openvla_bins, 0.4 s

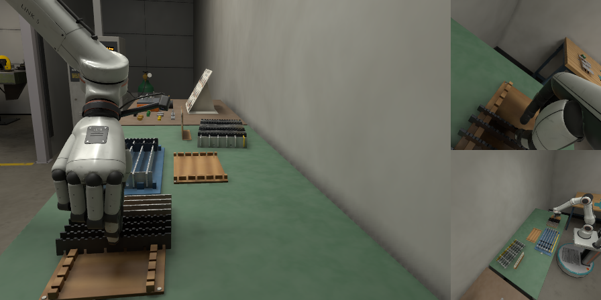R -194 137 584, -2 96 27, 15 27 -95, 1, tips 21 50 176, 22 83 178, 9 62 105, -14 57 93, -30 55 85. Base. Camera 344, 2 -96 -26

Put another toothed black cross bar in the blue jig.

128 139 129 128 128 128 2 128 128 128 128 128 128 128 128 128 128 128 128 128 128 128 128 128 128
